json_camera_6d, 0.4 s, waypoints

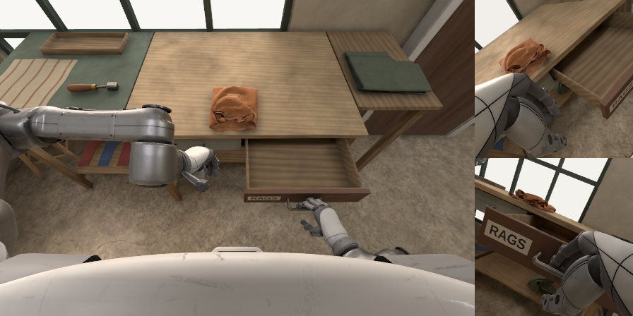R 216 188 665, -30 11 95, -6 -99 10, 33, tips 15 26 134, 25 79 136, 6 72 136, -11 72 131. L -80 60 582, 11 62 78, -32 76 -56, 26, tips 15 -29 134, 25 -72 135, 6 -72 135, -11 -72 131. Base. Head 0 59. Camera 1387, 0 -51 -86
{"right": {"position": [0.216, 0.188, 0.665], "rotation": [-0.953, 0.030, -0.301, -0.062, -0.993, 0.097], "gripper": 0.033, "thumb": [0.015, 0.026, 0.134], "index": [0.025, 0.079, 0.136], "middle": [0.006, 0.072, 0.136], "ring": [-0.011, 0.072, 0.131]}, "left": {"position": [-0.080, 0.060, 0.582], "rotation": [0.941, 0.190, -0.280, -0.322, 0.760, -0.565], "gripper": 0.026, "thumb": [0.015, -0.029, 0.134], "index": [0.025, -0.072, 0.135], "middle": [0.006, -0.072, 0.135], "ring": [-0.011, -0.072, 0.131]}, "base": [0.000, 0.000, 0.000], "head": [0.001, 1.028]}

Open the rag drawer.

{"right": {"position": [0.215, 0.201, 0.656], "rotation": [-0.954, 0.030, -0.297, -0.061, -0.994, 0.095], "gripper": 0.019, "thumb": [0.014, 0.027, 0.134], "index": [0.024, 0.064, 0.133], "middle": [0.006, 0.070, 0.135], "ring": [-0.010, 0.071, 0.132]}, "left": {"position": [-0.081, 0.060, 0.581], "rotation": [0.938, 0.198, -0.283, -0.330, 0.759, -0.561], "gripper": 0.026, "thumb": [0.015, -0.029, 0.134], "index": [0.025, -0.072, 0.135], "middle": [0.006, -0.072, 0.135], "ring": [-0.011, -0.073, 0.132]}, "base": [0.000, 0.000, 0.000], "head": [0.001, 1.022]}
